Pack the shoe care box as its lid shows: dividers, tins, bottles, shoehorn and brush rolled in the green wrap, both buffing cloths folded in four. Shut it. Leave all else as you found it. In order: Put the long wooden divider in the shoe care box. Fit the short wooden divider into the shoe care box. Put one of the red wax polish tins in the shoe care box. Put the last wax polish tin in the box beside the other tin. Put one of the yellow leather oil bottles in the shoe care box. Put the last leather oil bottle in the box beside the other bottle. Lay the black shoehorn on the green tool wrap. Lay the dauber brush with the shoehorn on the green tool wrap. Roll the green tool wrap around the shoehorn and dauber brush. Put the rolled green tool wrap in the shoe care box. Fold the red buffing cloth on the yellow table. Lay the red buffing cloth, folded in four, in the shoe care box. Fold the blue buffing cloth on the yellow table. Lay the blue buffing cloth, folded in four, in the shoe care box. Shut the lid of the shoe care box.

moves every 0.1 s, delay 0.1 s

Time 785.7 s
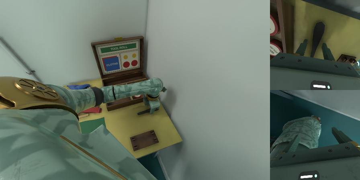C549 R557699222499600500576500435110e525611167 L523649339499600500534500406051e452597322 E541549

L500504498501500500497
L501504499
L501503499
hold
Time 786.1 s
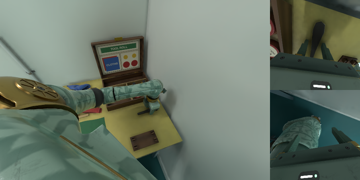C549 R557699222499600500576500435110e525611167 L523651338499600501534501406045e453597321 E541549

L500501500
L500501500
L500502500
hold
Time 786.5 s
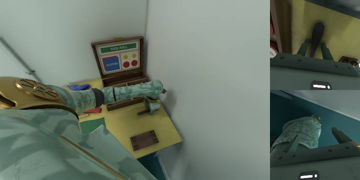C549 R557699222500600500576500435110e525611167 L523652338499600501534501406045e453598321 E541549

L500500500
hold
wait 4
L500500500500500500495
hold
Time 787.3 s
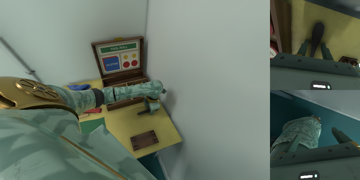C549 R557699222499600500576500435110e525611167 L523652338499600501534501406045e453598320 E541549

L499500500500500500495
hold
L500500500500500500495
hold
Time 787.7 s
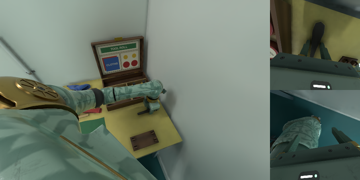C549 R557699222499600500576500435110e524611167 L523652338499600501534501406035e453598320 E541549

L500500500500500500495
hold
L500500500500500500495
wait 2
L500492500
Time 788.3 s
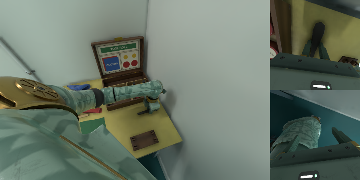C549 R557699222499600500576500435110e525611167 L523652338499600500534500406028e453598321 E541549

L499484500
L498478497
L495476494
L490478490
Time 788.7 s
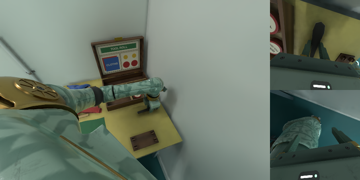C549 R557699222499600500576500435110e525611167 L523646338500600501534501406028e452596322 E541549

L485481486
L483483483
L482484482
L485488485
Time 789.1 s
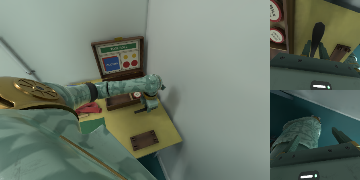C549 R557699222499600500576500435110e525611167 L517638332500600501534501406028e445592325 E541549

L489492489
L495496494
hold
hold
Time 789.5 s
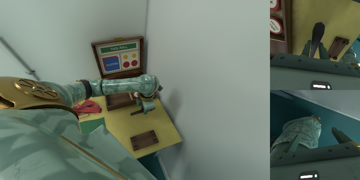C549 R557699222499600500576500435110e525611167 L513634328500600501534501406028e441590326 E541549

hold
B499500505
B498499513
B497498523
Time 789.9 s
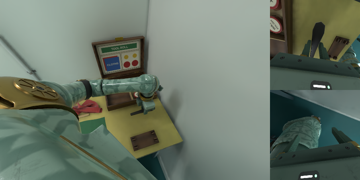C549 R557699222499600500576500435110e524611167 L513634328499600501534501406028e442590327 E541549

B496497532
B495496541
B493496549
B492495557
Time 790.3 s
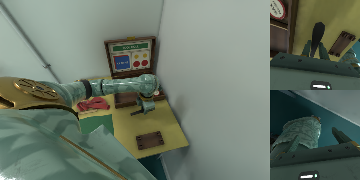C549 R557699222499600500576500435110e524611167 L513634328500600501534501406028e443590328 E541549

B491494564
B491494569
B490494574
B490493579
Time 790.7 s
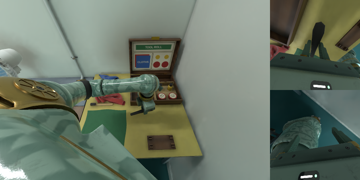C549 R557699222499600500576500435110e523611167 L513634328500600501534501406028e444590328 E541549

B489493581
B489492583
B489492583
B489493582
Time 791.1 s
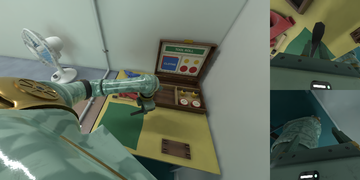C549 R557699222500600500576500435110e523611167 L513634328500600500534501406028e445590329 E541549

B489493580
B489493578
B490493574
B491494568
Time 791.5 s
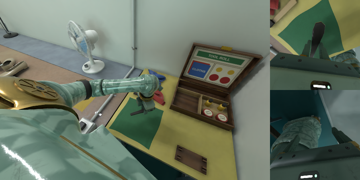C549 R557699222499600500576500435110e523611167 L513634328500600500534501406028e444590328 E541549

B492495561
B493495555
B494496547
B495497538
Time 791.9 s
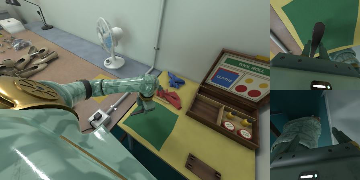C549 R557699222500600500576500435110e524611167 L513634328500600500534501406028e443590328 E541549

B496497530
B497498520
B498499510
hold
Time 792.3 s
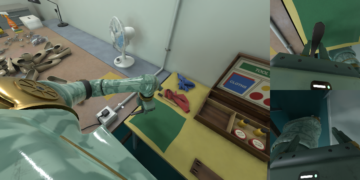C549 R557699222499600500576500435110e524611167 L513634328500600501534501406028e441590327 E541549

hold
hold
E490501
E465505
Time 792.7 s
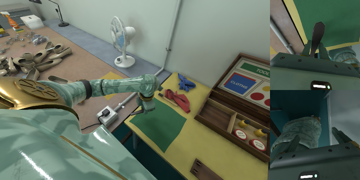C549 R557699222499600500576500435110e525611167 L513634328500600501534501406028e441590326 E541549

E432510
E402515
E386517
E389517
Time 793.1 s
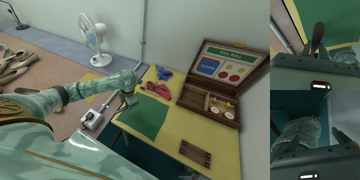C552 R557698239499600500591500459110e541610177 L484633328499600500560501420028e416589306 E525551

E411513
E445508
hold
hold
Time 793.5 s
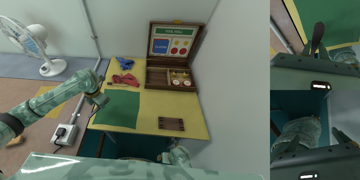C555 R550697259500600500600500494110e557609195 L451632316499600500584501446028e394588272 E504554

hold
hold
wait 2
R500493500500500500496 L503500502500504500500
R500485501501500500491 L506501504500508500500
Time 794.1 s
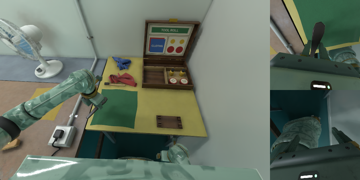C555 R549697260500600500600500496110e558609196 L449632315499600500585501448028e394588270 E503554

R500478501 L509502506500512500500
R500473501501500500494 L511503507500515500500
R500471501501500500500 L512503508500516500500
R500472501501500500494 L512503508500516500500
